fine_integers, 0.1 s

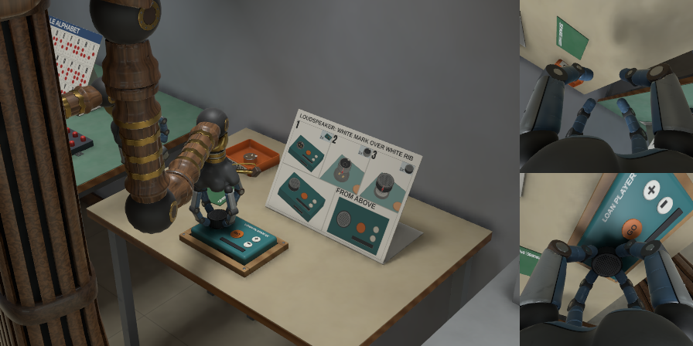R 406 59 71, 0 0 -100, -100 -8 0, 54, tips 0 -36 178, 37 0 177, 0 37 178, -36 0 178. L 356 342 162, 48 17 -86, -84 -17 -51, 72, tips 0 46 179, 46 0 179, 0 -46 179, -46 0 179. Base. Camera -458 -1544 1286, 46 73 -51, 84 -54 -2
40632,5944,7079,23086,-21276,-6,5355,0,-3589,17826,3714,-28,17748,-31,3726,17840,-3626,-27,17796,35554,34155,16167,-20757,16591,-3834,7200,0,4591,17901,4580,39,17855,2,-4570,17866,-4569,4,17931,0,0,0

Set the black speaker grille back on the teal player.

40680,5852,7033,18414,-25416,-5,3871,100,-2374,17336,2141,-4,17119,105,2010,17144,-2269,-161,17243,35557,34161,16170,-20764,16592,-3842,7239,0,4571,17910,4629,-7,17863,-21,-4615,17850,-4576,7,17925,22,-13,-4
